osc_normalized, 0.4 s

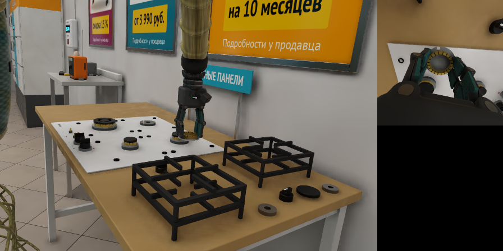R 711 -112 85, 0 0 -100, -100 9 0, 53. Base. Camera 283 -965 344, 43 87 -24, 90 -43 7

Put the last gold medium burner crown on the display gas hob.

[-0.010, 0.514, 0.007, -0.008, -0.006, -0.458, 0.23, 0.000, 0.000, 0.000]
